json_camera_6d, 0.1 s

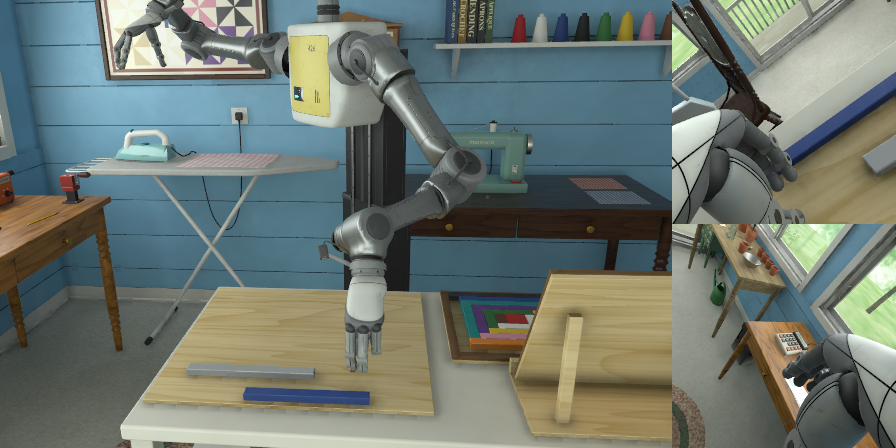R -570 -474 1652, 1 95 32, -84 18 -51, 104, tips 9 -10 133, 25 112 135, 7 113 135, -11 113 131. L 41 242 1016, 3 92 39, 8 -39 92, 26, tips 15 -29 134, 26 -72 136, 7 -71 136, -11 -44 71. Base. Camera 604, -2 -95 -31
{"right": {"position": [-0.570, -0.474, 1.652], "rotation": [0.541, 0.258, -0.800, -0.841, 0.181, -0.510], "gripper": 0.104, "thumb": [0.009, -0.010, 0.133], "index": [0.025, 0.112, 0.135], "middle": [0.007, 0.113, 0.135], "ring": [-0.011, 0.113, 0.131]}, "left": {"position": [0.041, 0.242, 1.016], "rotation": [-0.997, -0.005, 0.081, 0.076, -0.391, 0.917], "gripper": 0.026, "thumb": [0.015, -0.029, 0.134], "index": [0.026, -0.072, 0.136], "middle": [0.007, -0.071, 0.136], "ring": [-0.011, -0.044, 0.071]}, "base": [0.000, 0.000, 0.000]}

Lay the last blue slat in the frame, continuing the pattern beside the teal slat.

{"right": {"position": [-0.570, -0.473, 1.652], "rotation": [0.541, 0.257, -0.801, -0.841, 0.182, -0.510], "gripper": 0.104, "thumb": [0.009, -0.010, 0.133], "index": [0.025, 0.112, 0.135], "middle": [0.007, 0.113, 0.135], "ring": [-0.011, 0.113, 0.131]}, "left": {"position": [-0.006, 0.256, 0.992], "rotation": [-0.997, -0.013, 0.078, 0.077, -0.353, 0.933], "gripper": 0.026, "thumb": [0.015, -0.029, 0.134], "index": [0.026, -0.072, 0.136], "middle": [0.007, -0.071, 0.136], "ring": [-0.011, -0.044, 0.071]}, "base": [0.000, 0.000, 0.000]}
